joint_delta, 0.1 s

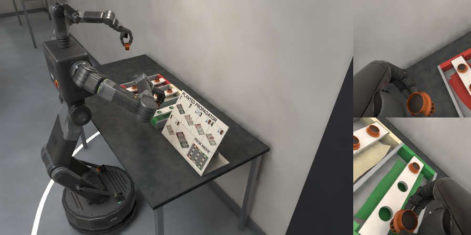R joints 54 49 -75 121 30 -76 69, 429 -157 144, 0 0 -100, 100 8 0, 29, tips 15 24 124, 24 67 125, 6 69 125, -10 43 56, -22 42 51. L joints 121 68 -113 114 73 -69 56, 472 327 356, 0 0 -100, -99 -13 0, 30, tips 15 -23 124, 24 -67 125, 6 -68 126, -10 -43 56, -22 -42 51. Torso joints 394. Base. Camera -318 -1524 1157, 44 68 -59, 84 -54 1

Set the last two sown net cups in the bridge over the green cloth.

R510439506417495486513485t500508499i499497499m500494498r500499501l500500500 L500500500500500500500485t501492499i500502500m500507497r499500501l500500500 B500500500
